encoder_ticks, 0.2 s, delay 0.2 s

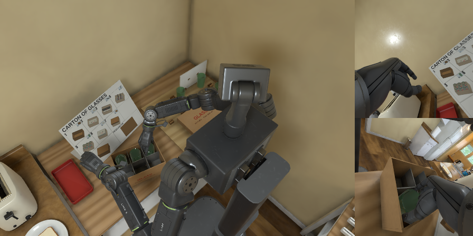R joints 55 6 -83 62 94 -62 -74, 437 93 959, 0 0 -100, -49 87 0, 44, tips 12 1 104, 12 77 105, 5 36 62, -9 34 56, -18 33 50. L joints -23 31 16 130 -2 -33 37, 473 378 1157, 69 14 -71, -69 -15 -71, 9, tips 13 -24 104, 13 -55 105, 6 -37 62, -9 -34 56, -18 -33 50. Torso joints 932. Base. Camera -174 449 2173, 44 -40 -81, -67 -74 0
2676,2112,1100,2756,3115,1343,1207,44,12,1,104,12,77,105,5,36,62,-9,34,56,-18,33,50,1791,2399,2233,3521,2020,1670,2469,9,13,-24,104,13,-55,105,6,-37,62,-9,-34,56,-18,-33,50,932,0,0,2048

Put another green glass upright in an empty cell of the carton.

2705,2161,1114,2848,3107,1330,1275,44,13,1,104,12,77,105,5,36,62,-9,34,56,-18,32,50,1791,2399,2233,3522,2019,1669,2469,9,13,-24,104,13,-55,105,5,-37,63,-9,-33,56,-18,-33,49,932,0,0,2048
